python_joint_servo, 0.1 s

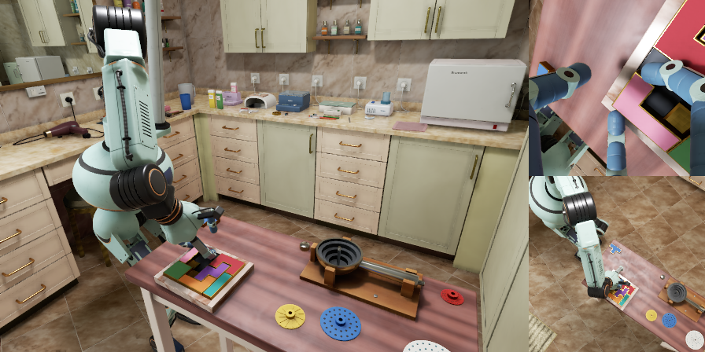R joints 42 48 87 37 64 32, 404 -251 42, 8 54 -84, -15 -82 -55, 52, tips 0 -34 146, 29 16 147, -30 17 147. Torso joints 236. Base. Camera 798 -749 499, -38 82 -42, 91 40 -4
arm.servo_j([0.741, 0.839, 1.523, 0.651, 1.123, 0.559])
arm.gripper.move(0.052)
arm.move_thumb(0.000, -0.034, 0.146)
arm.move_index(0.029, 0.016, 0.147)
arm.move_middle(-0.030, 0.017, 0.147)
torso.move(0.236)
base.move(0.000, 0.000, 0.000)

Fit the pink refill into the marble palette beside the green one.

arm.servo_j([0.740, 0.834, 1.527, 0.650, 1.124, 0.561])
arm.gripper.move(0.056)
arm.move_thumb(0.000, -0.037, 0.147)
arm.move_index(0.031, 0.017, 0.147)
arm.move_middle(-0.033, 0.018, 0.147)
